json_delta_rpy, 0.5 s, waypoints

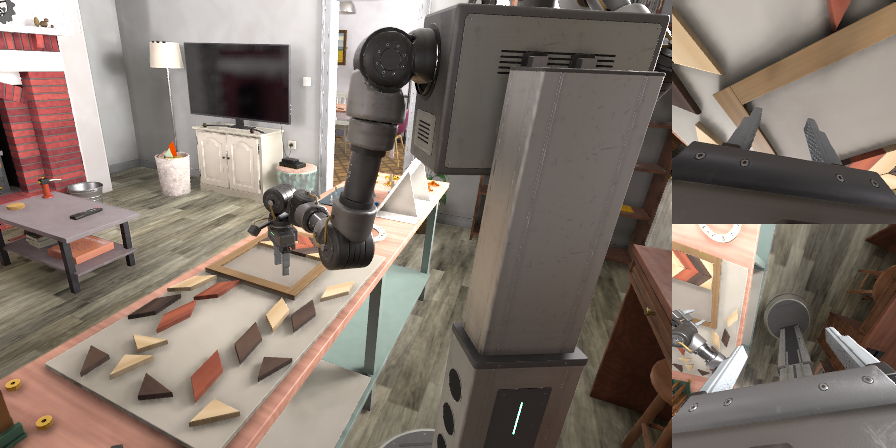R 315 -26 550, 0 0 -100, 0 -100 0, 110. L 332 465 67, 1 0 -100, 93 36 0, 60. Base. Camera -700 415 621, 92 -9 -38, -9 -100 4

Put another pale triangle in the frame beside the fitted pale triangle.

{"right": {"position": {"x": 0.1, "y": 0.2, "z": 0.0}}, "left": {"position": {"x": -157.1, "y": 145.0, "z": 0.5}, "rotation": {"roll": 0.5, "pitch": 0.3, "yaw": 8.7}}}
